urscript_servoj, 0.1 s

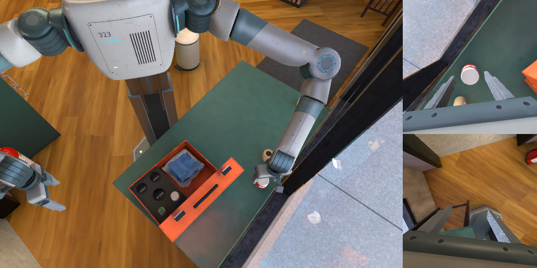R joints 72 73 -102 124 -111 70 -49, 422 -397 183, 0 0 -100, -97 -26 0, 100. L joints 67 59 -106 94 76 -60 35, 497 435 62, -9 1 -100, -9 -100 0, 82. Torso joints 927. Base. Camera 790 96 1103, -48 10 -87, 21 98 -1
servoj([1.2646, 1.2668, -1.7717, 2.1716, -1.9426, 1.2284, -0.8548]) # right
rq_move(56) # right
servoj([1.1734, 1.0364, -1.8572, 1.6478, 1.3326, -1.0412, 0.6091]) # left
rq_move(92) # left
set_torso([0.927])
set_base([0.000, 0.000, 0.0000])

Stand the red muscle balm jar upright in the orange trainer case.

servoj([1.1334, 1.0132, -1.8588, 1.6071, 1.3171, -1.0020, 0.6056]) # left
